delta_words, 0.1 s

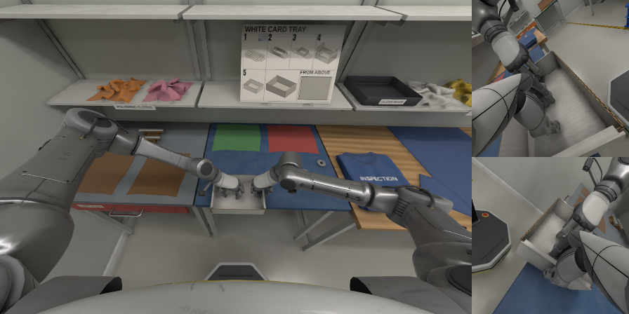R 123 678 334, 16 99 0, -99 16 1, 5, tips 17 42 133, 24 62 134, 6 63 134, -11 62 130. L -23 692 337, 0 100 0, -100 0 -1, 38, tips 14 -23 134, 25 -78 135, 7 -77 135, -11 -79 131. Base. Head 0 50. Camera 710, 0 77 64, 100 0 0

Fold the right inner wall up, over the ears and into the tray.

R left 2 down 2 tipaway 0 close 4t493526488i499488495m500495498r500497499 L left 1 down 11 near 1 tipaway 0 close 15t501494500i500500500r500500500 B500500500 E500500
